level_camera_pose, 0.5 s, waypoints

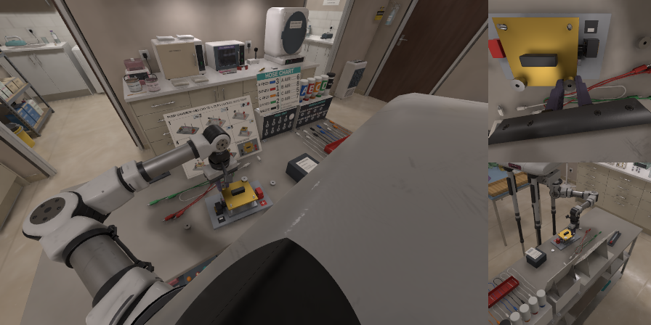R -81 502 389, 0 100 0, -80 0 -60, 22. Base. Camera 592, 0 69 72, 100 0 0
R480625347500600500420500440022 B500500500

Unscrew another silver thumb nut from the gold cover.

R480625347500600500527500404012
